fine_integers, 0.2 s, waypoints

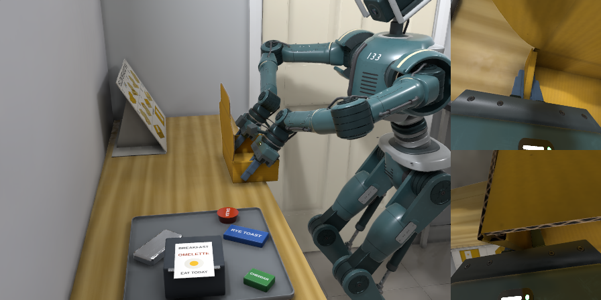R 520 -128 825, 61 -5 -79, 1 100 -6, 19. L 518 104 827, 62 -1 -79, -2 -100 0, 9. Base. Camera 757 1356 1425, -13 -92 -38, -99 15 -1
51985,-12827,82538,-186,24801,-767,1879,51785,10417,82664,29645,-277,10211,882,0,0,0

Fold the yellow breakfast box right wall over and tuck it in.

52092,-12872,81501,-101,24792,-860,1058,51700,10445,82187,29529,-410,10324,426,11,5,2
